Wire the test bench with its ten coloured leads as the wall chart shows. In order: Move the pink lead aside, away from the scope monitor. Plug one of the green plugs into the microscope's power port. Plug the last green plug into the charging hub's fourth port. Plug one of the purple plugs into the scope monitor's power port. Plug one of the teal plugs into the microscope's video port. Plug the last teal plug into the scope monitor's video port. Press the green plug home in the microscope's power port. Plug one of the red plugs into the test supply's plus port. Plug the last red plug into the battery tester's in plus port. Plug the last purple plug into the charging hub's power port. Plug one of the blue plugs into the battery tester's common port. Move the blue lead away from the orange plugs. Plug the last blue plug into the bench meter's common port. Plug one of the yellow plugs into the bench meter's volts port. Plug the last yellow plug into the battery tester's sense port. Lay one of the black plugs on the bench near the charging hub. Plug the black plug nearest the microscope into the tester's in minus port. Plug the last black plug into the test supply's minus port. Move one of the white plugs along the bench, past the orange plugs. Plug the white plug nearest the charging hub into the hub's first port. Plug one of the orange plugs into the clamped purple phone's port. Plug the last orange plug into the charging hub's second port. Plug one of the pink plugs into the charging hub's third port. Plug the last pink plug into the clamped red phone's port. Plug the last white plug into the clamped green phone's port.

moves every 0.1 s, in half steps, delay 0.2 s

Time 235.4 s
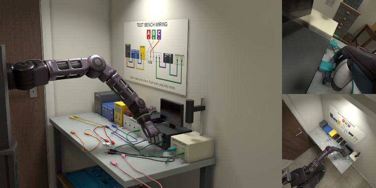C511 R522625596523597511544500410006t512526590i515553591m505537553r492535547l482535543e450538614

R506498509500502498500
R504500512
R504500512
R506498509502500500500
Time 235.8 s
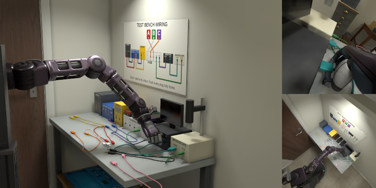C511 R522624596523597510541499409007t513526590i515553591m505538552r491536547l481535543e450539614

R506498511
R506498513500500500500
R506498511
R508498509
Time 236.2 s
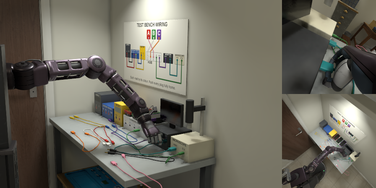C511 R522625596524597510541500409006t512526589i515553591m505538552r491536547l481535543e450539614

R506500511
hold
R506498511
R508498511
